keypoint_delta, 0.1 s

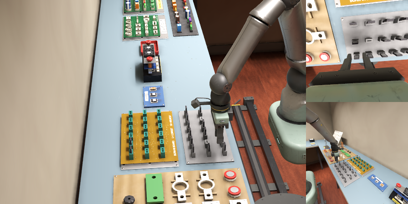R 195 1101 1498, 0 100 0, -5 0 100, 34. Base. Camera 1984, -2 53 85, 100 4 0

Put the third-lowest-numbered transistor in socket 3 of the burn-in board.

R517512498502501500502501500 B500500500
